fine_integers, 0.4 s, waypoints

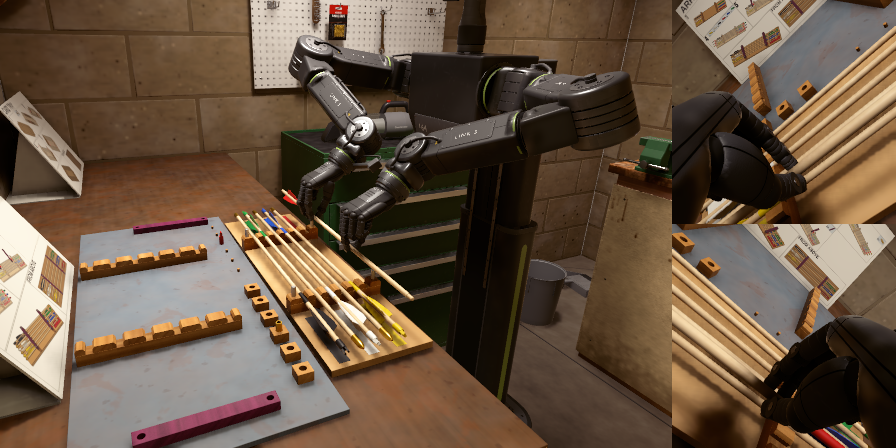R 483 59 87, 17 1 -99, 99 0 17, 5, tips 13 30 105, 20 47 106, 6 48 105, -8 34 53, -18 34 48. L 483 239 87, 17 0 -99, -99 -1 -17, 0, tips 13 -31 105, 14 -48 106, 6 -37 58, -8 -34 52, -18 -33 48. Base. Camera 867 956 445, -41 -84 -36, -90 43 1
48298,5892,8734,21347,21361,1869,459,1274,3027,10499,2021,4721,10574,566,4771,10543,-793,3448,5312,-1816,3352,4810,48342,23881,8670,-21394,21239,-1855,0,1270,-3096,10476,1371,-4753,10560,566,-3674,5841,-823,-3410,5237,-1806,-3324,4763,0,0,0

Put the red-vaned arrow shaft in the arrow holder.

48370,6173,6491,21349,21364,1881,0,1348,3574,10353,1947,4386,10460,552,4628,10484,-794,3404,5353,-1800,3304,4851,48440,24106,6500,-21250,21300,-1840,48,1316,-3598,10328,1445,-4252,10398,563,-3673,5874,-829,-3416,5305,-1784,-3324,4760,9,19,2
